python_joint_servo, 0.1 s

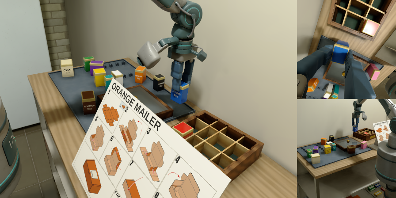R joints 3 53 71 0 56 -112, 713 -33 173, 0 0 -100, -95 -32 0, 37. Torso joints 258. Base. Camera 295 -666 565, 38 77 -51, 91 -42 4
arm.servo_j([0.050, 0.918, 1.240, 0.005, 0.985, -1.950])
arm.gripper.move(0.037)
torso.move(0.258)
base.move(0.000, 0.000, 0.000)

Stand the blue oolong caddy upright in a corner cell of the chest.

arm.servo_j([0.102, 1.030, 1.016, -0.005, 1.090, -1.944])
arm.gripper.move(0.027)
